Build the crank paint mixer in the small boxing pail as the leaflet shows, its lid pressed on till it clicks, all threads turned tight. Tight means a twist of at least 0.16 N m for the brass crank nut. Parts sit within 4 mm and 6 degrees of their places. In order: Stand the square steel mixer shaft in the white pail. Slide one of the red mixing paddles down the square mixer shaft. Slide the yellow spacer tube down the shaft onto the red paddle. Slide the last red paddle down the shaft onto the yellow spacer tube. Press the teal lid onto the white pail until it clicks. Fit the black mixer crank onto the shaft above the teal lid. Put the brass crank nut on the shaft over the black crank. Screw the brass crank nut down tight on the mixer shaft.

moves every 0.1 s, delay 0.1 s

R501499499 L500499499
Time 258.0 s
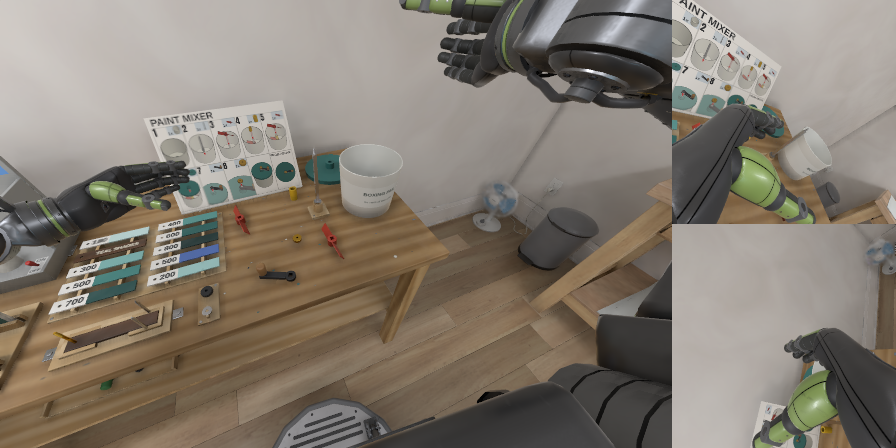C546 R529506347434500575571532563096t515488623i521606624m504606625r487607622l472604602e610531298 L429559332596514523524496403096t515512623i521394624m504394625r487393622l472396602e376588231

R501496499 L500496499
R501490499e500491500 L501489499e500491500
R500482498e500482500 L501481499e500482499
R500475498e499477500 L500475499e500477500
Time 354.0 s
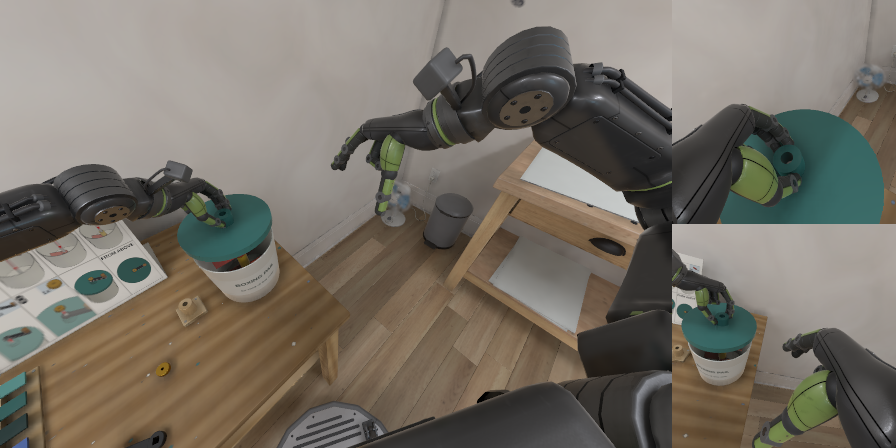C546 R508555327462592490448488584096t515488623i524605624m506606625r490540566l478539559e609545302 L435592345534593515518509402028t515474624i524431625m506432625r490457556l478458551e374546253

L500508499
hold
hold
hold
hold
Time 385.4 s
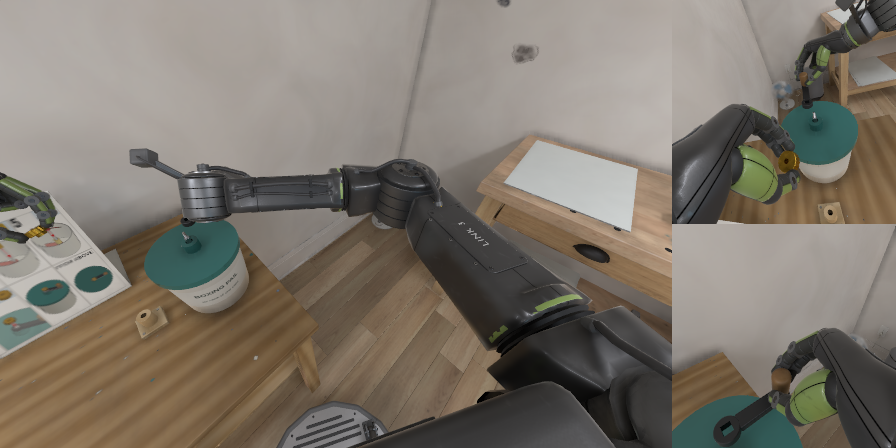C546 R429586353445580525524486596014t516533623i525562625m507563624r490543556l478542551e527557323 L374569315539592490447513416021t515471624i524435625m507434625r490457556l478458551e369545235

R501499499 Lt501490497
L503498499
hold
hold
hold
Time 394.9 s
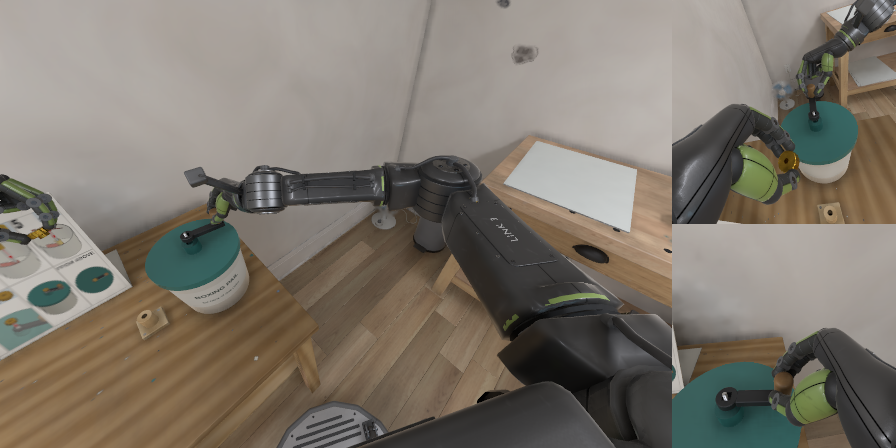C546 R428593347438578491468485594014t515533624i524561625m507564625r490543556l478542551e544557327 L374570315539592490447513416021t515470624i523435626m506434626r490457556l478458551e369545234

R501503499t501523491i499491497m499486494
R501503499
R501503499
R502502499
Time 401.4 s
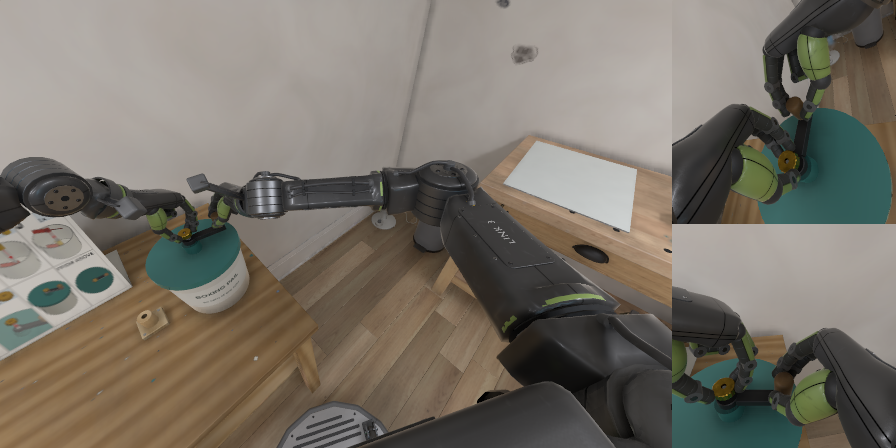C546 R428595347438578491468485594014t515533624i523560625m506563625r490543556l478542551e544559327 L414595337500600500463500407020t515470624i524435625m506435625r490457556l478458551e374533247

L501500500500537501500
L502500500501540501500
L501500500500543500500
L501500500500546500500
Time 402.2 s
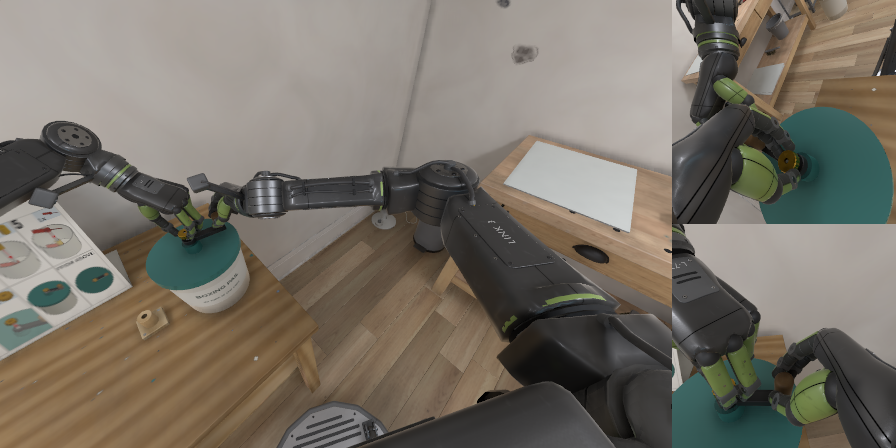C546 R428595347438578491468485594014t515533624i523560625m506563624r490543556l478542551e544559326 L414595337501600501402501519020t515470624i524435625m506435625r490457556l478458551e387547272

L502500499500541502500
L502500499500524502500e524497520
L502500499500509502500t500490497i499504499m500505498
L501500498500503502500t500498500i500501500m500501500
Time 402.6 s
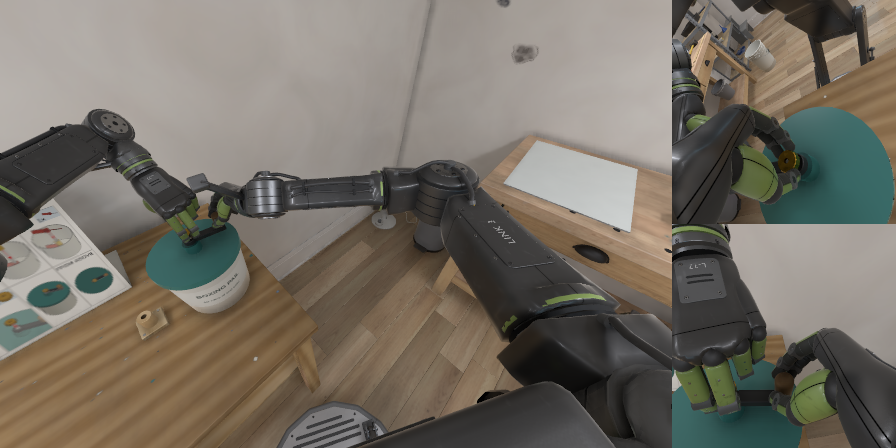C546 R428595347438578491468485594014t514533624i524560624m506563624r490543556l478542551e543559326 L414595337501600500417501556020t516470624i524435625m506435625r490457556l478458551e396547281

Lt500502500i500498500m500498500
Lt500503500i500496500m500496500
Lt499506500i500493500m500493500r500501501l500501501
Lt499507500i500494500m500493500r500500503l500501504
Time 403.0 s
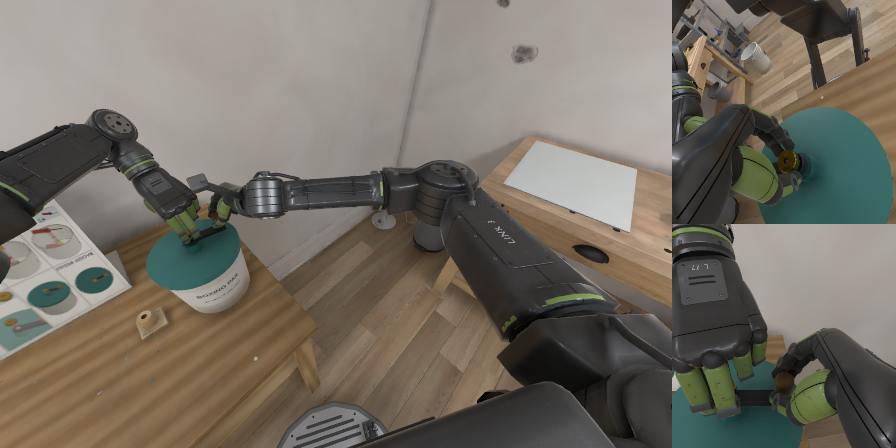C546 R428595347438578491468485594014t514533624i524559624m506564624r490543556l478542551e544559326 L414596337500600500418500557028t515474624i524431625m506431625r490457556l478459551e397547281

Lt500505500m500496500r500501504l500501503
Lt500502500i500499500r500503504l501501506
Lr500502506l501501504
L501499499l501501504
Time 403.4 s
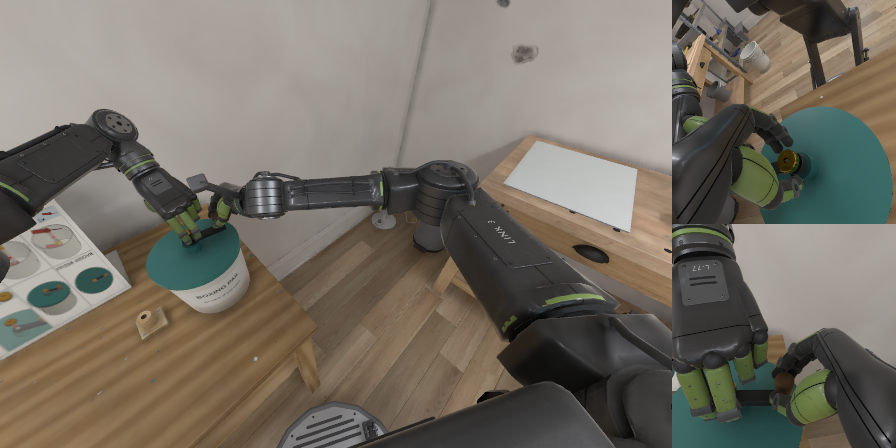C546 R428595347438578491468485594014t514533624i524559624m506564624r490543556l478542551e544559326 L414596337500600500418500557036t515479624i524428625m506427625r490460562l479460557e397547281

hold
Lr500500502
Ll500500501
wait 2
L501498498
hold
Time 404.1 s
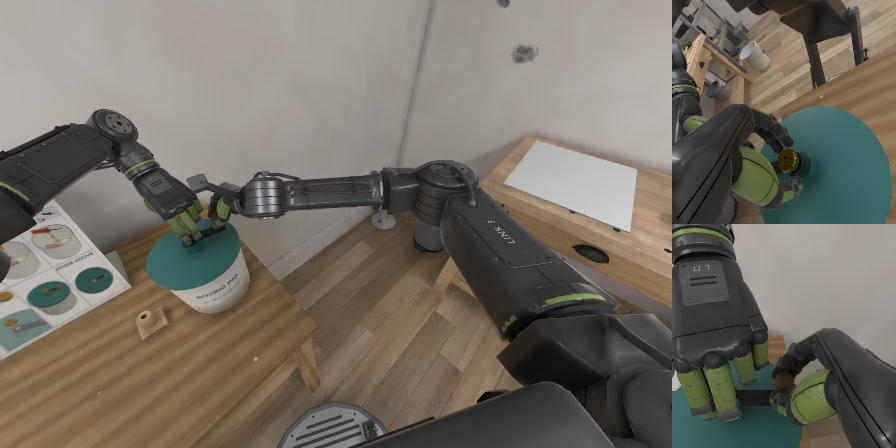C546 R428595347438578491468485594014t514533624i524559624m506564624r490543556l478542551e544559326 L414596337500600500418500557036t515479624i524428625m506427625r490460566l478461560e397547281

Rt501523492
L502499498
hold
L501499498500499500500
R503499496500505500500 L501499498500486500500
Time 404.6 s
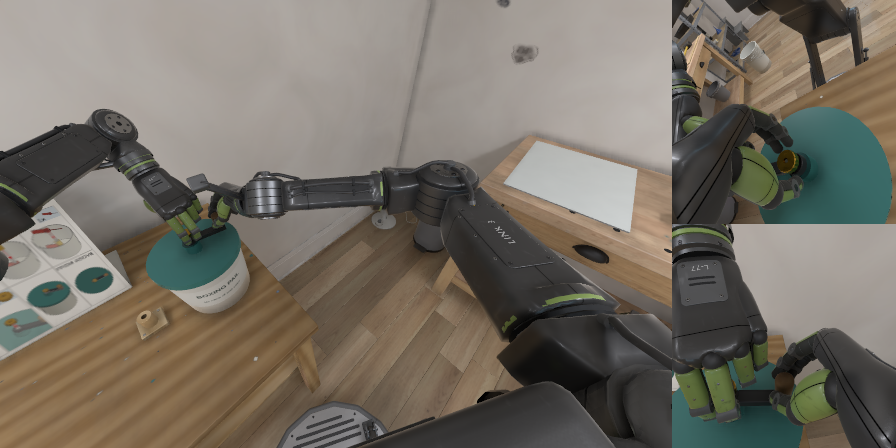C546 R428595347438578491468485594014t514533624i524560624m506564624r490543556l478542551e544559326 L414596337500600500418500557036t515479624i524428625m506427625r490460566l478461560e396547281

R504499493500510500500 L501498498500469500500
R504499490501513500500t501521492i498494498m500486494 L500498497500460500500e470499471
R504499489501514500500t501523491i498493497m500485493 L500498497500459499500
R505499490500514500500t501526489i498491497m499484493 L501498498501459499500
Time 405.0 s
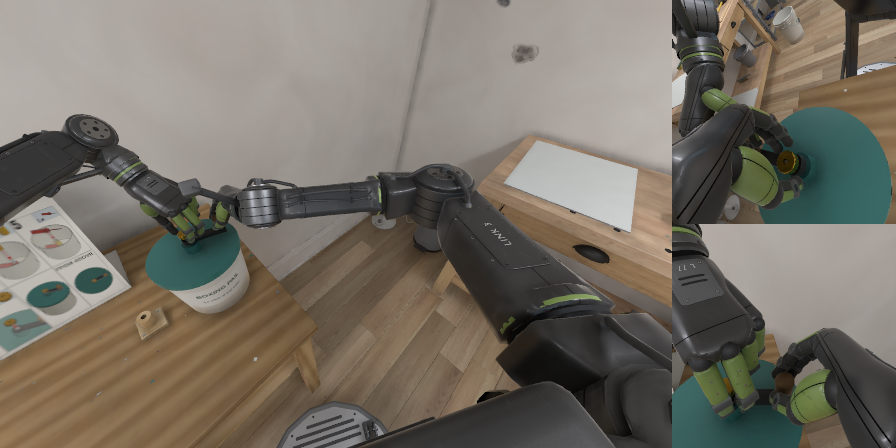C546 R429595345437578499480485597014t514533624i524560624m506564625r490543556l478542551e542561326 L414595337499600500402499522036t515479624i524428625m506427625r490460566l478461560e387546272

R505498491500514500500t502529487i498489496m499482492 L502498499501458500500e476496465
R505499491501513500500t502530486m499482491 L502498499500459500500
R504499490501513500500i498488496m500481491 L501498499500459499500
R503499489500514500500t501524491i499491497m499484493e480500495 L501499499500459499500e489489474
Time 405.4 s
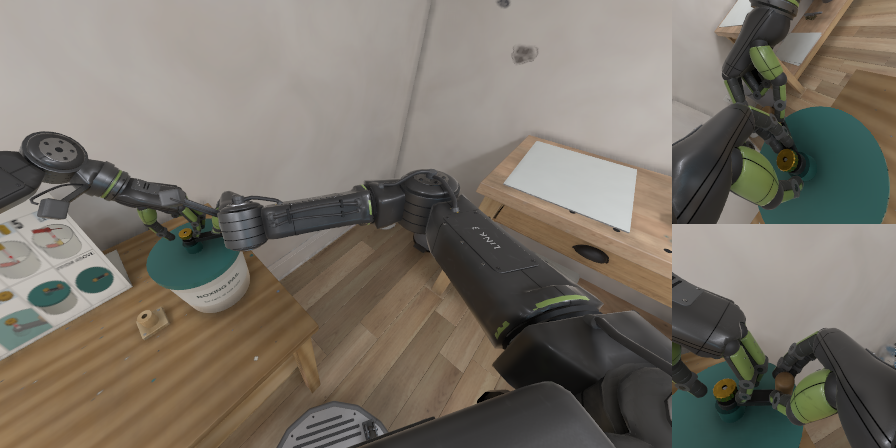C546 R431595341438577514503484599013t515534624i523560624m506564625r490543556l478542551e535563324 L414596337499600500412499453036t515479624i524428625m506427625r490460566l478461560e375545254

R502498489500513500500t500520492i499493497m499485493 L502498499501460500500
R502498493500509500500i499494498m498486494 L503497499501473500500
R502499497t500519493
L502499500500498499500
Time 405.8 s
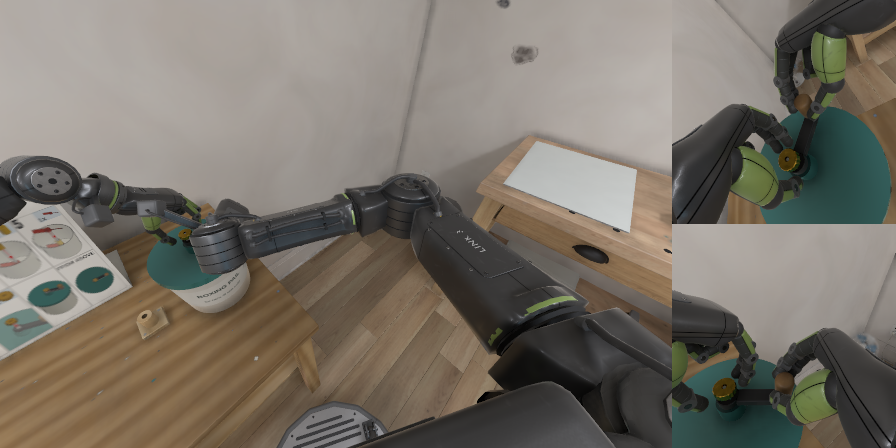C546 R431595338441577524519485597014t514533624i523560624m506564625r490543556l478542551e529563323 L414595337500600501443501418036t515479624i524428625m506427625r490460566l478461560e373540248

Rt500521492i499493497
hold
hold
Rt501523491i499492498m500484493
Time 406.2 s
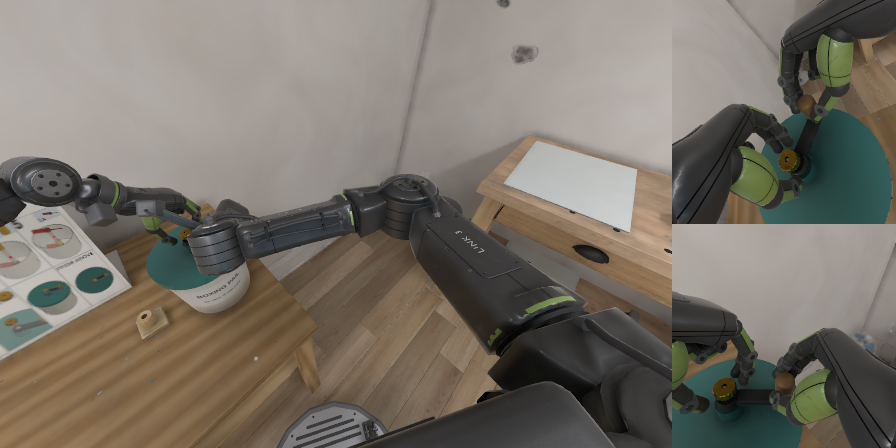C546 R431595338441577524519485597014t514533624i523560624m505564625r490543556l478542551e529563323 L414596337501600501443501418036t515479624i524428625m506427625r490460566l478461560e373540248

hold
R501499499
Ri499492497
Rm500485493
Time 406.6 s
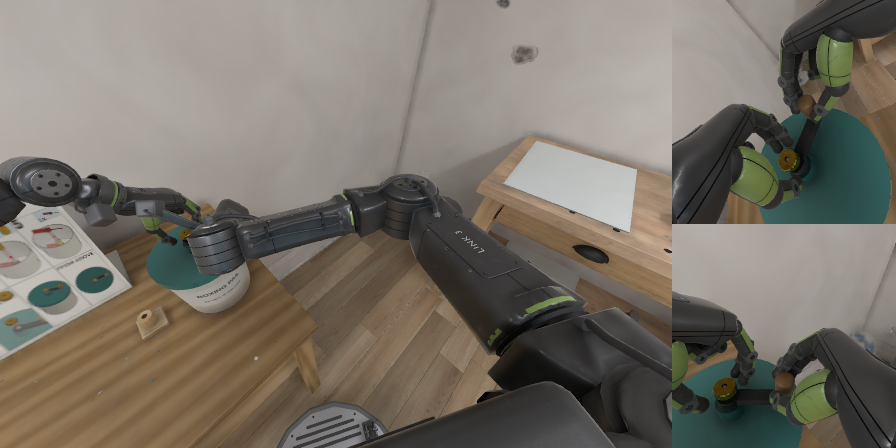C546 R431595338441577524519485597014t514533624i523560625m505564625r490543556l478542551e529563323 L414595337501600501443501418036t515479624i524428625m506427625r490460566l478461560e373540248

Rt501522491i499493497
L502499498500501501500t500496500i500504500m500505500
L503499498500502501500
L503499499500504500500t500496500i500505500m500505500
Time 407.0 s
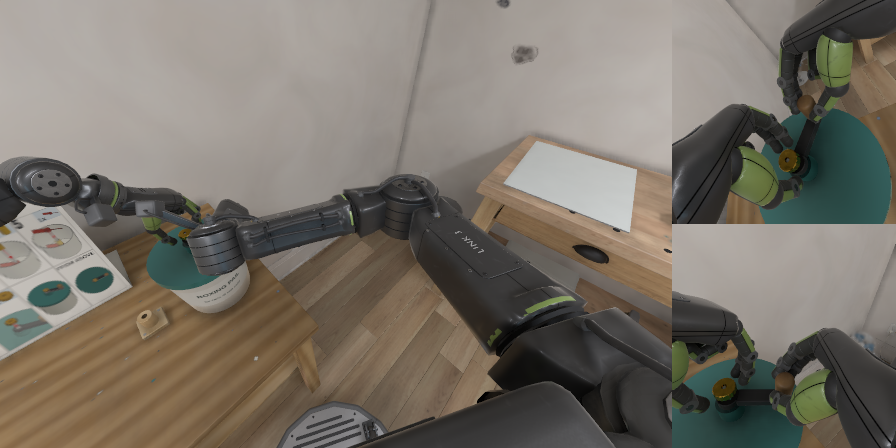C546 R431595338441577524519485597014t514533624i524559624m506564625r490543556l478542551e529563323 L414596337500600501443501418035t515478624i524429625m506428625r490460566l478461560e373540248

L502499499500505500500t500496500i500505500m500505500
L501499499500505500500
L501499499500504500500t500497500i500503500m500501500
R501499503500495500500 L501499499500510500500i500501499m500502499
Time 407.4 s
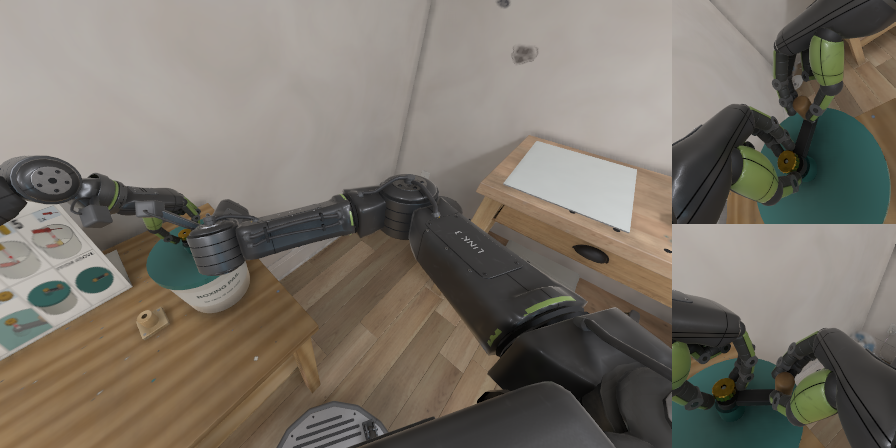C546 R431595338441577524519485597014t515533623i524559624m506564625r490543556l478542551e529563323 L415596337500600501437501422024t515473624i524434625m506434626r490460566l478461560e373541248

R499499512500481500500 L501499499500527501500t500492498i499504499m500505498r500500498l500500498
R496499520499470500500t501523491m500484493e536493509 L501499500500540501500t501486496i499507498m500508497r500500497l501500497
R494499523499466500500t501527489i498491497m499482492e532490507 L502500500500545500500
R493499520500467500500t502530487i498489496m499481491e520490504 L502499500500543500500t500489497r500500497l501499497
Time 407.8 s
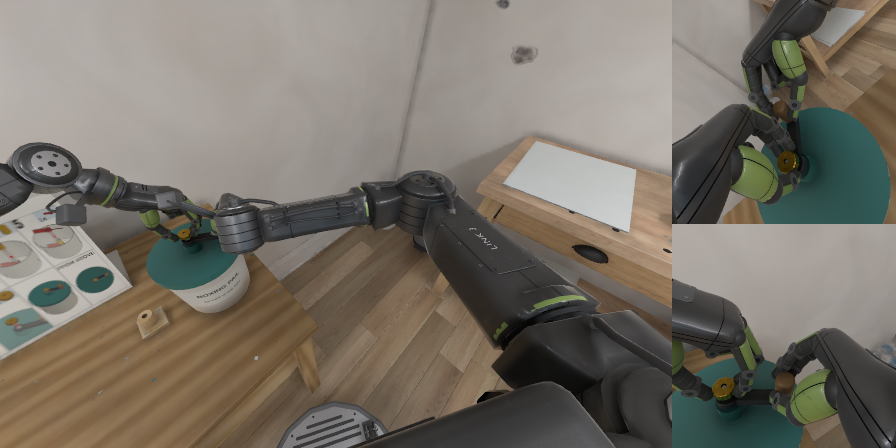C546 R429596344438578504488486598013t515534623i524559624m507564624r490543556l478542551e541561326 L414596337500600500410500457020t516471624i524436625m506435625r490460563l479461558e377546258

R492499514500473501500t503533484i497487495m499479489e509488502 L501499499500536500500t499487497i499506499r500500497
R492498511500478501500 L501499499500530500500t499485496m500507498l501500498
R492498509500480500500t502530486i498490496m498481490e491487500 L501499499500527501500i499507498r500500497l500500498
R493497510501482501500t500520492i500499500m494486494e488497499 L501500499500524501500t500488497i499506499m500506498l500500498
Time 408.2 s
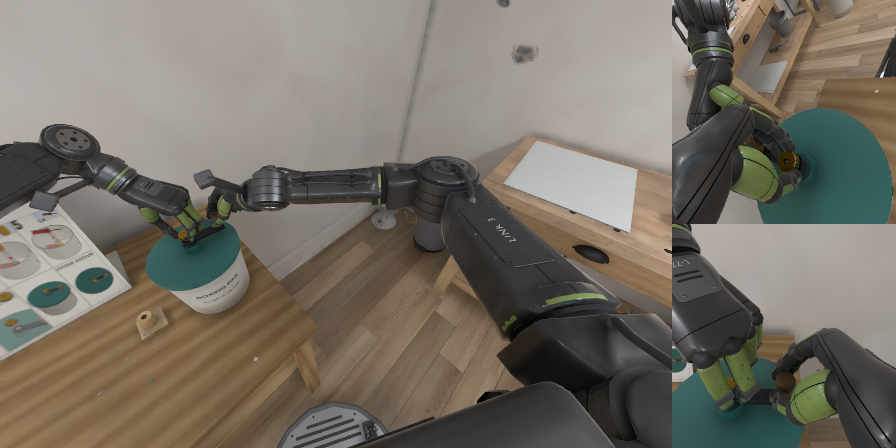C546 R425596348440578481454486587008t515536623i522555623m511562624r490543556l478542551e543556326 L414596337501600500400501504020t516471624i524436625m506435625r490460561l479460555e383547267

R495496511501484501500t502516493i499495499m497494499e486508498 L500500498500522501500t502491497i499506498r500499497l500500498
R495496510500485500500i499493498e482518496 L500500497500522502500t503492498i499504499l500499498
R495497509500485500500m499494498e479525493 L499500497500521502500t503493498m501506498l500499498
R497499505500488500500t501513495i499493498m499494498e480521493 L499499498500516501500t502494499i500499500r500499499
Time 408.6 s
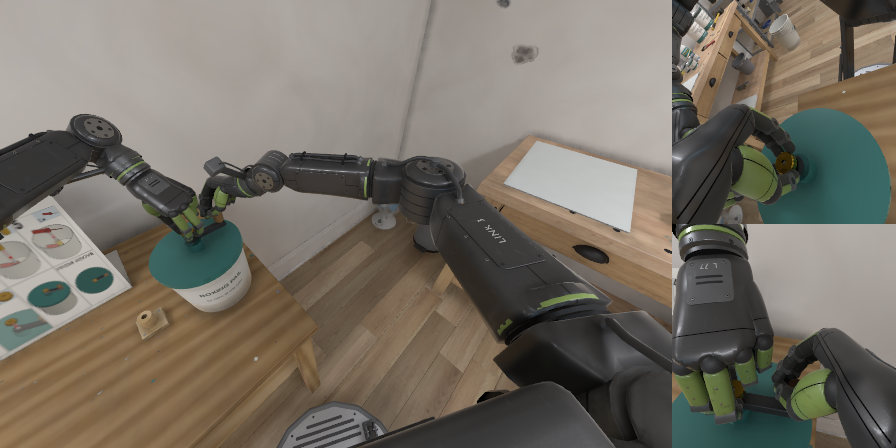C546 R421595351448578465431485571000t516546620i522554623m507554622r490543556l478542551e534561324 L415595337501600501409501542019t514470624i523439624m506433626r490459557l479460552e393547278

Rt501508497i499496499m499496499 L499499498500510501500i500501500m500507498
Rt499488505i501504502m501506504r500498507l501498506 L501499499500506501500t499499500i500501500m499503499
Rm501506503 L501499499500504501500t498502500i500501500m499499500r500501500l500500501
R502499498500501500500 L501499499500501501500t498504500i500497500m500497500
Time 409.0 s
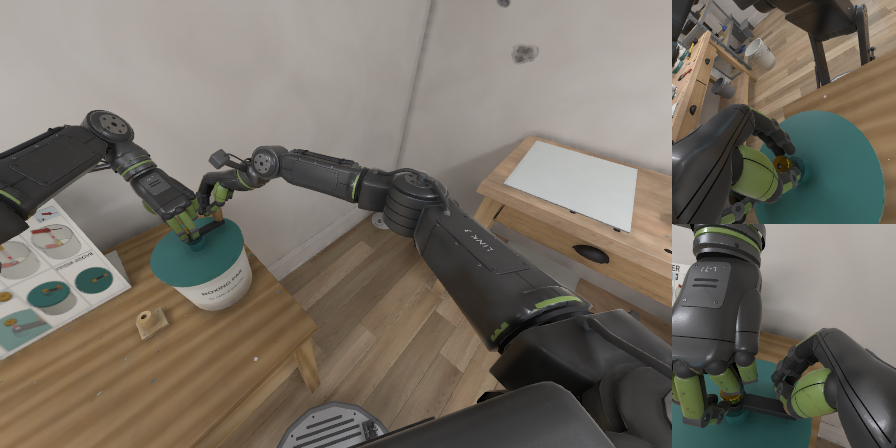C546 R420595352450578461426485565000t515543622i523556625m506555624r490542559l479540553e532563324 L414595337501600500417501555017t516469624i523440624m506434626r490459557l478459551e396547280

Rt500496501 Lt499506500i500494500m500495500
Rr500500502l500500502 Lt499507501i500491501m500493500r500501502l500500502
Rr500500502 Li501492501m500496500r500499505
Rr500500502 Li501494501r500499505l501503503
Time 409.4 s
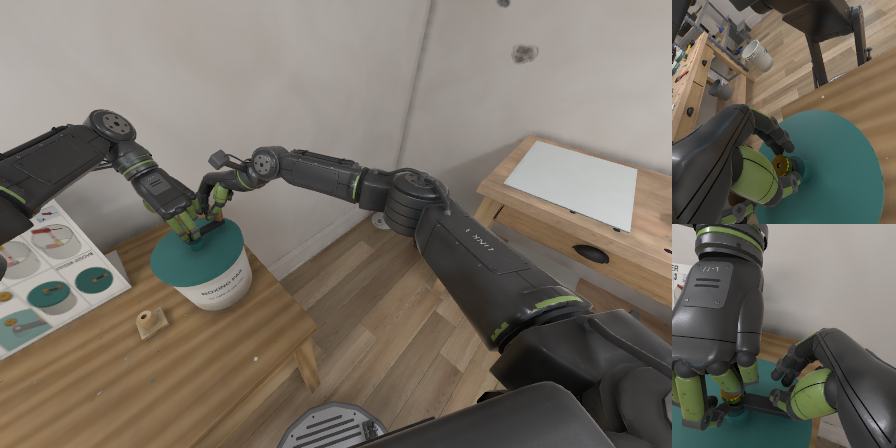C546 R420595352450578462426485566008t515536625i524558625m507559625r490541563l479540557e533563324 L414596337500600500417500555028t515475624i523435625m506429626r491460557l478459553e396547280

Rl500500502 Lt501502500r500501504l501502503
Rt500489500i500511500m500510500r500499501 Lr500502503l501501503
Rt500487500i500513500m500513500r500499501 Li500499500r500501503l500500502
Rt500488500 Ll500500502
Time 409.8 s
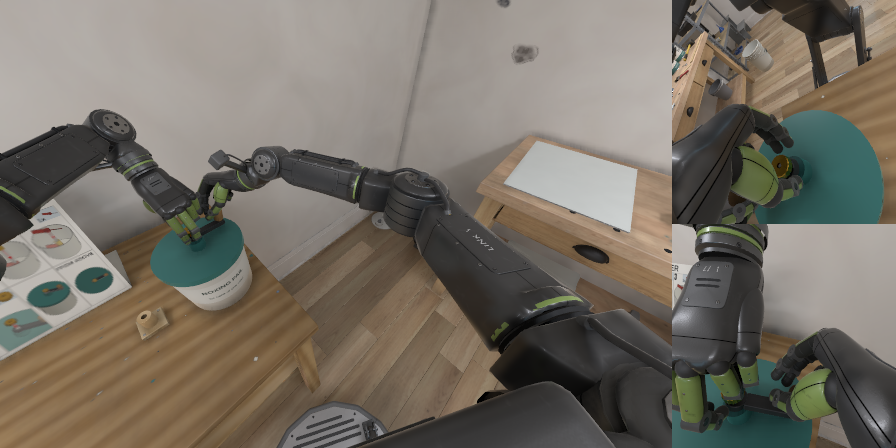C546 R420595352450578462426485566017t515531625i524563626m507563625r490541565l478540559e533563324 L414596337500600500417500555035t515478625i524429626m506427626r491461563l479461557e396547280

Rt500494500 Lm501501500l500500502
Lr499499501
Ll500500501
R502497499t500498500i500502500m500502500
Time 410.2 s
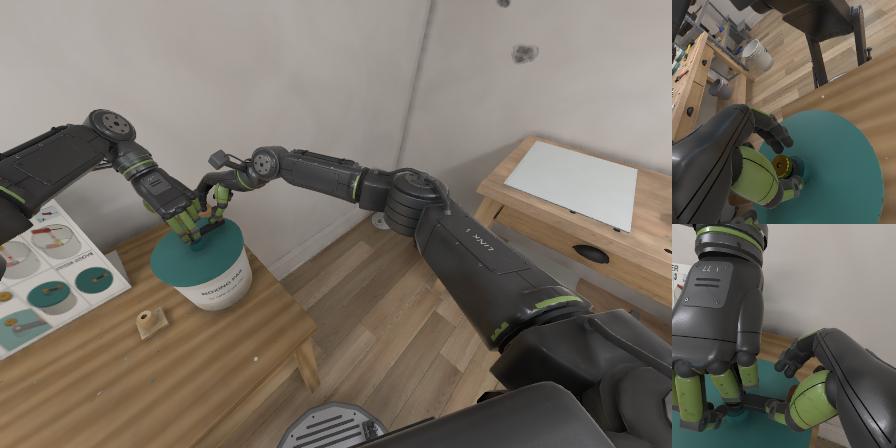C546 R420595352450578462426485566034t515522625i524571625m507571625r490540566l478540560e533563324 L414596337500600500417500555035t515478624i524428626m507428626r490460565l479461559e396547280

R504492499500498501500
R509490500499496503500i500502500
R516493502498494504500
R518496504498493505500t500498500i500501500m500501500
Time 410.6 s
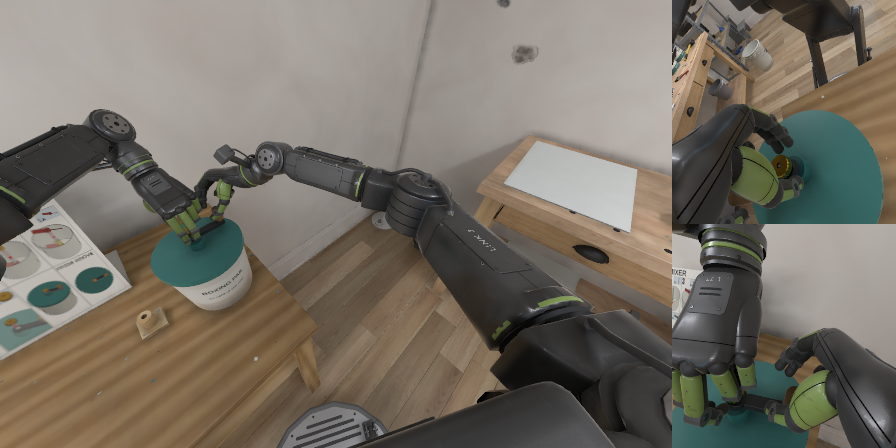C546 R424593353450576458423484562038t515521624i524573625m507573625r490540566l478540560e535565324 L414596337500600500417500555035t515478624i524428626m507428626r490460566l478461559e396547280

R513497504498494505500i500501500
R506499502498495504500
hold
hold
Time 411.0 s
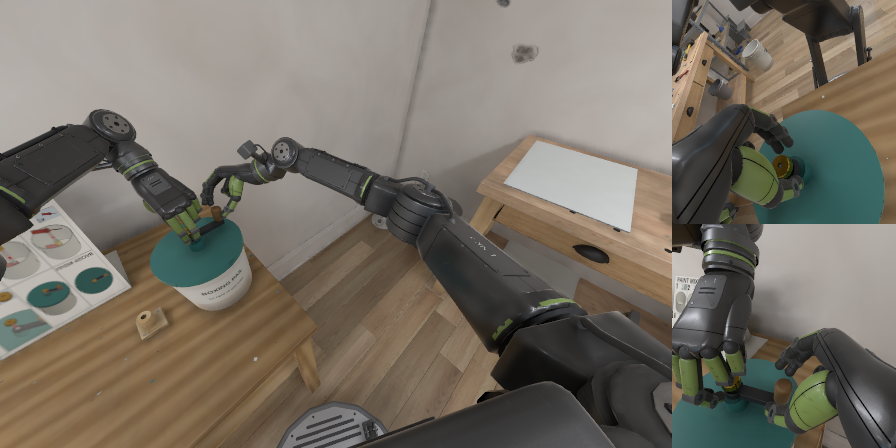C546 R426592354449571452420481557040t515519624i524574626m507574625r490540566l478540560e535569323 L414596337500600500417500555035t515478624i524428626m507428626r490460566l478461559e396547280

hold
R502498499
R502501500501499500500t501504500i500498500m500498500
R500507501501496500500t501508499i500496499m500496499r500500498l501500498
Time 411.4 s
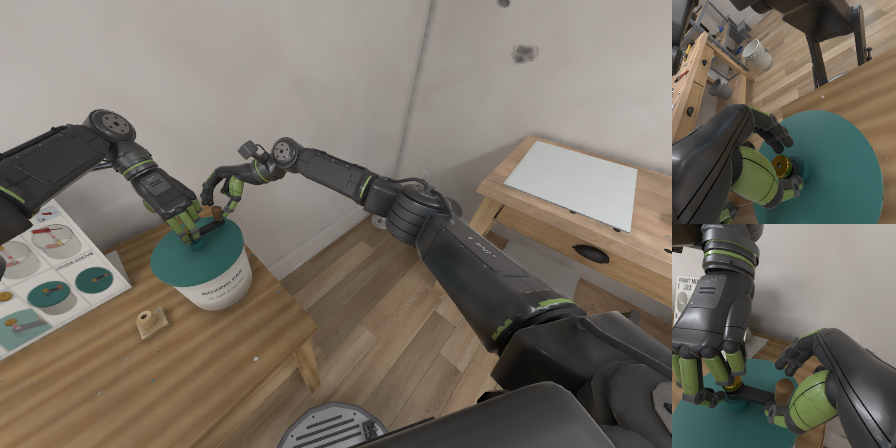C546 R426593355449572452420480556039t515520624i524574626m507574625r490540566l478540560e534569323 L414596337500600500417500555035t515478624i524428626m507428626r490460566l478461559e396547280

R498511502500494500500t500503500i500498500m500499500r500500501l501499500
R498511502500495500500t500507498i500496499m500496499r500500499l500500499
R500508500500496500500t500498500i500500501m500500501r500500501l500500501
R502503499
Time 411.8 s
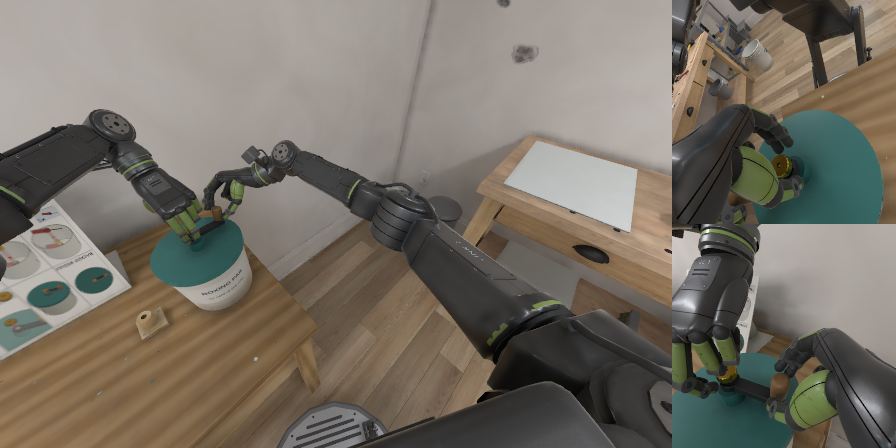C546 R425598356453572449415481550029t515527623i524570625m507570625r490540565l479539559e527570320 L414596337500600500417500555035t515478624i524428626m507428626r490460566l478461559e396547280

Rt500496501i500501500
hold
Rt500509501i500488500m500489500
Rt500512500m500487499
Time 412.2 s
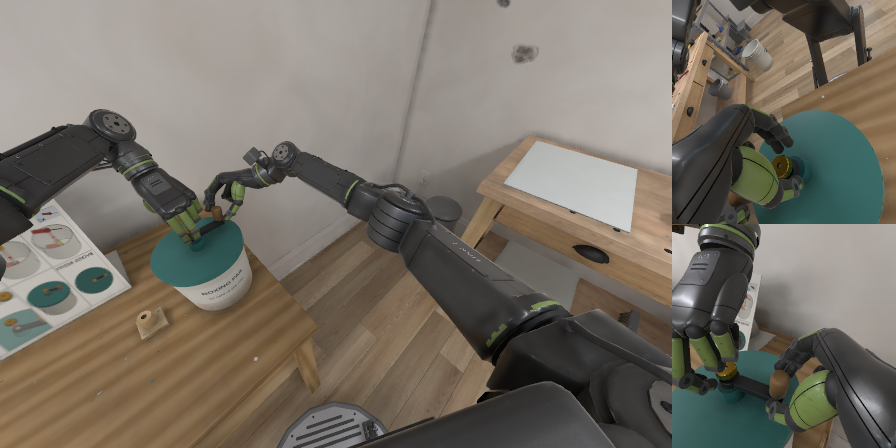C546 R425598356454572448415481549033t515523624i524570625m507571626r490540566l479539560e526570320 L414595337500600500417500555035t515478624i524428626m507428626r490460566l478461559e396547280

Rt500509500i500492500m500491499
Rt501510497i499496498m499496498r500500499l500500499
Rt503525490i498490495m499491495r500500497l500500497
Rt504534485i497484494m499486493
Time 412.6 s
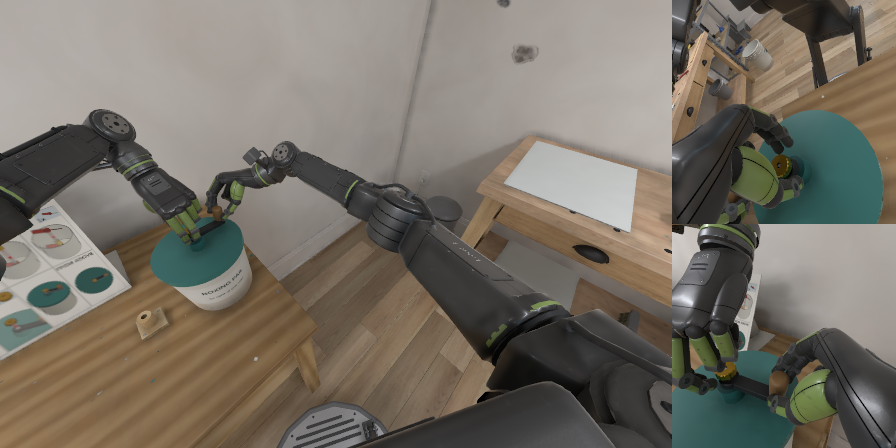C546 R425598356454572448415481549017t515530625i524563626m506562625r490540565l479539559e526570320 L414596337500600500417500555035t515478624i524428626m507428626r490460566l478461559e396547280

Rt504532485i497483493m499486493r500500497l501501497
Rt504534484i497481492m499484492r500500497l501501498
Rt504532484l501501498
Rt505532485i497482493m500485493r500500497l500500498
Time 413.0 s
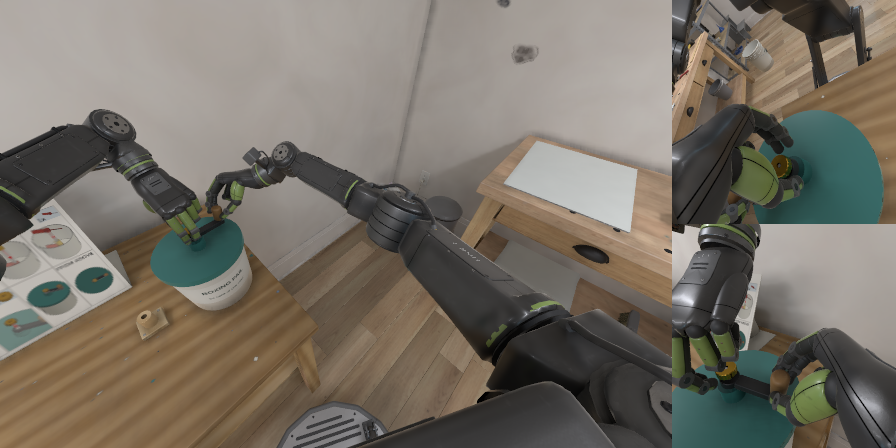C546 R425598356454572448415481549015t514533624i524563625m506561625r490540561l479540555e526570320 L414596337500600500417500555035t515478624i524428626m507428626r490460566l478461559e396547280

Rt505530486i497483494m500486493l500500498
Ri497484494r500501497l500500498
Rt504529487m499487494l500501498
R503498498t504528488i497485494r500501498l500501498
Rt504527488r500501498
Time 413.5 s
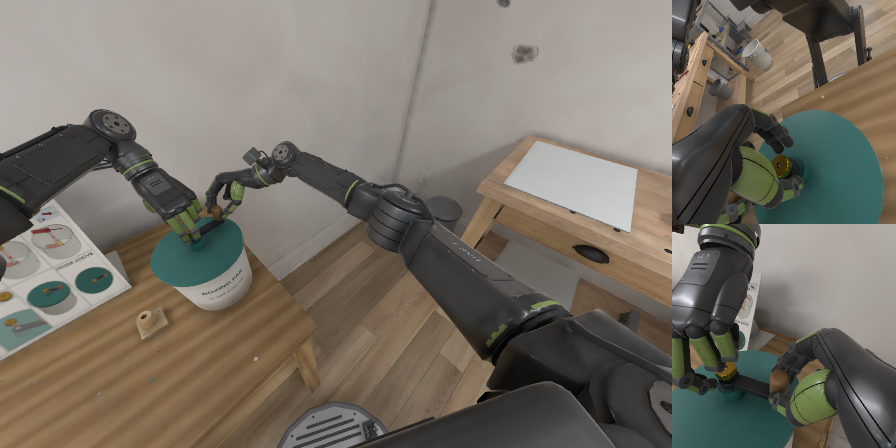C546 R425598356454572449415481549015t515532624i525563625m507561625r490541558l478541552e527570320 L414596337500600500417500555035t515478624i524428626m507428626r490460566l478461559e396547280

hold
Rt504527489r499501499
Rm499488494r499502499
Rt504528488
R502495498502500498500
R501493497505500495500
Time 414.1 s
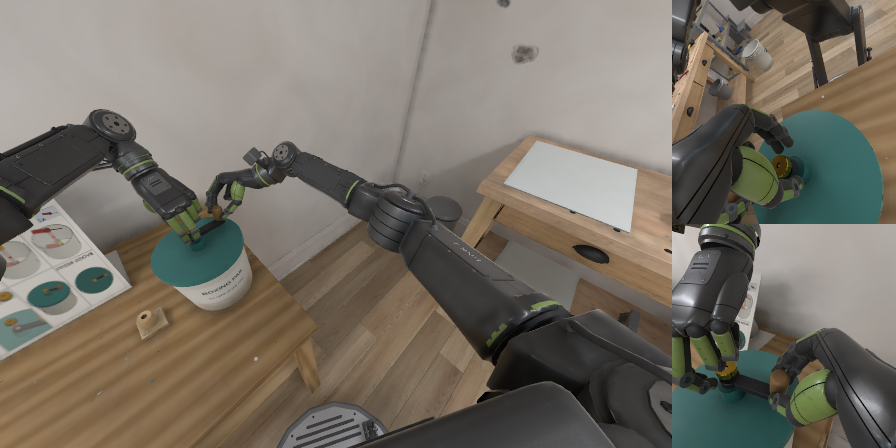C546 R426597356455573449415481549015t515532624i525563625m506561624r490543556l478541551e527569321 L414596337500600500417500555035t515478624i524428626m507428626r490460566l478461559e396547280

R500492497507500493500
R499491497508500493500t504529487i497484494m499487494
R500492497507500495500
R501494497504500496500
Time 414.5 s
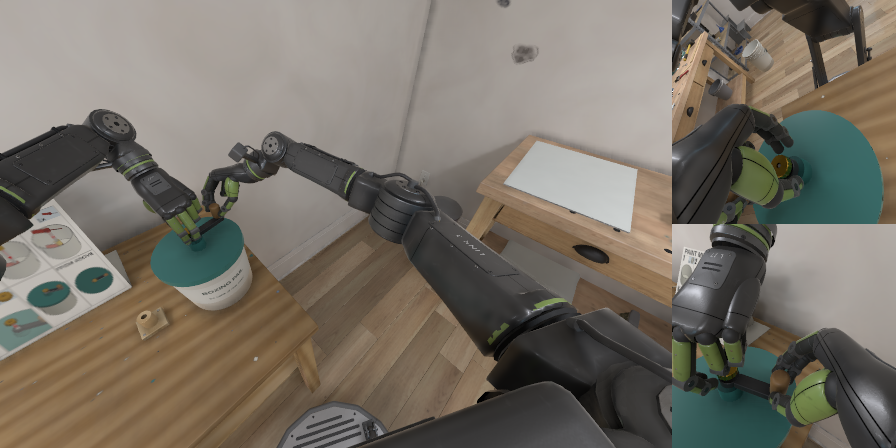C546 R425595355462582458413484547015t515532624i525563625m505561624r490543556l478541551e527564322 L414596337500600500417500555035t515478624i524428626m507428626r490460566l478461559e396547280

R501497498502500498500
hold
R502499498
hold
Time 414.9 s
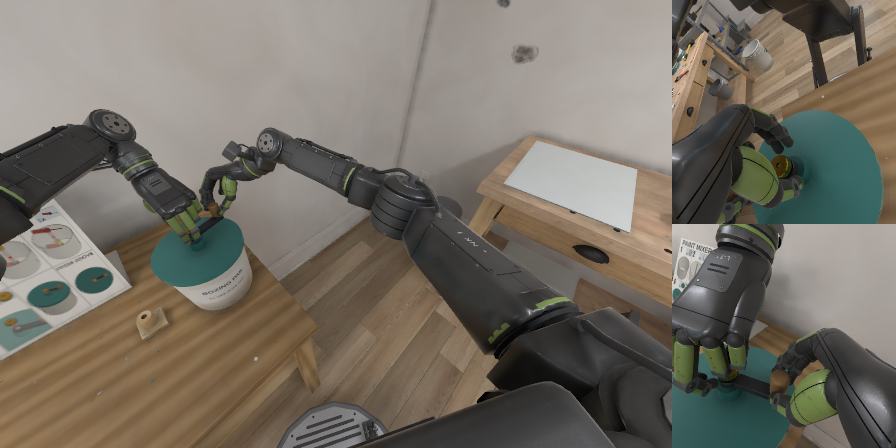C546 R425595355464584459413485547015t515533624i525563625m505561624r490543556l478541551e527563322 L414596337500600500417500555035t515478624i524428626m507428626r490460566l478461559e396547280

hold
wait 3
R501499498
hold
hold
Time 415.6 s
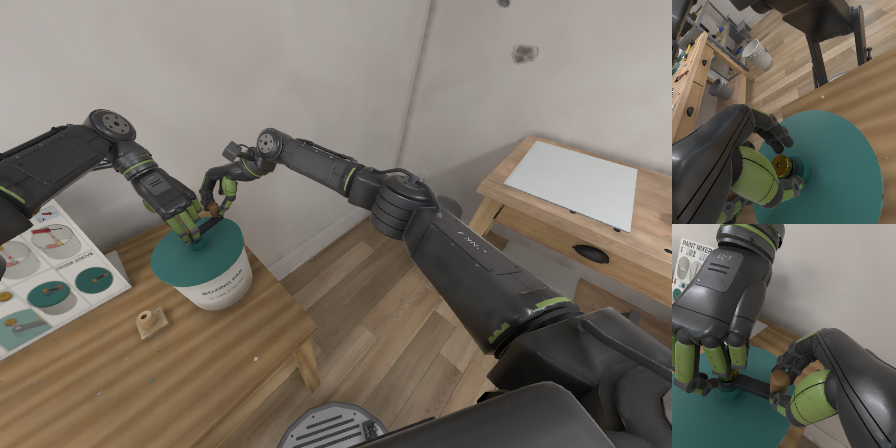C546 R425595355464584459413485547015t515533624i525563625m505561624r490543556l478541551e527563322 L414596337500600500417500555035t515478624i524428626m507428626r490460566l478461559e396547280

hold
Ri496483493 L504499502500494500500t500502500i500499500m500498500
R502499499 L506499506500486500500t500501500m500499500
R502500499 L505499504500469500500
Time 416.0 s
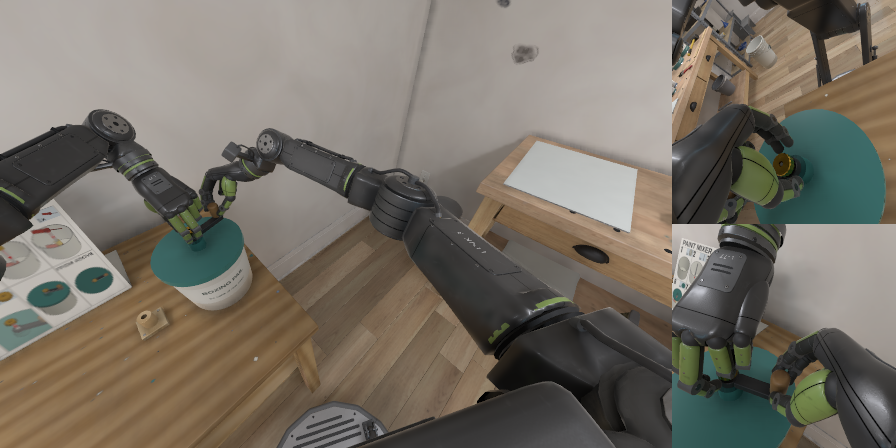C546 R425595355464584459413485547015t515532624i524563625m505561624r490543556l478541551e527563322 L415596338500600500413500549036t515479624i524428626m507427626r490460566l478461559e396547280

R502500498t505530487 L502498500500453501500e465500467
L500497497500446500500
R501499498t505530486 L502497497501446499500e466494454
L503498498501448499500
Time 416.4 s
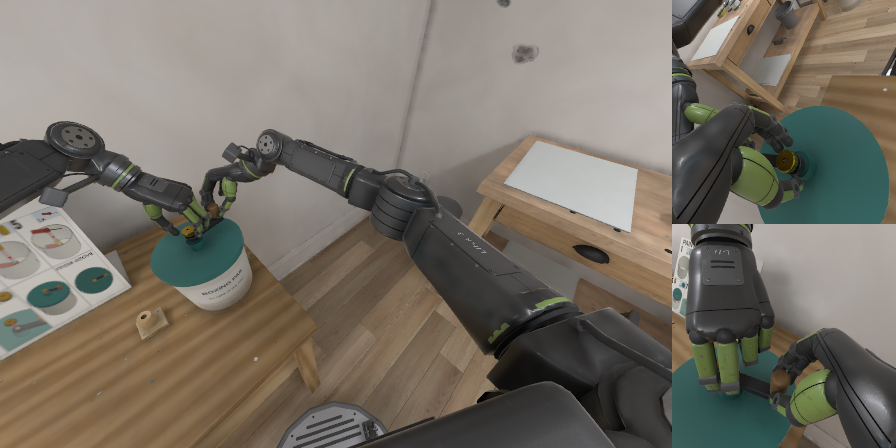C546 R425595355464584459413485547015t515533624i523563625m505561624r490543556l478541551e527564322 L415596339499600500404499473037t515479624i524427626m507427626r490460566l478461559e380547262

L503497499501451500500e482485465
L503498499501456500500
L503498499500462499500e495483484
L503498498500465499500
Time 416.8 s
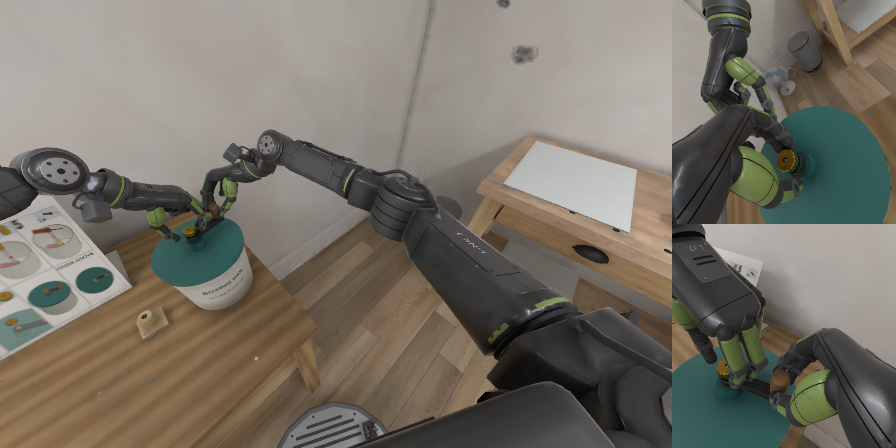C546 R425596355464584459413485547015t515533623i523563625m505561624r490543556l478541551e527564322 L416596339500600500442500419037t515479624i524427626m507427626r490460566l478461559e374540250

L503498498500465500500
Rt504531486i497481493m501486494 L503499498500465500500
L503499499500465500500e503499506
L503499500500463500500e503513513
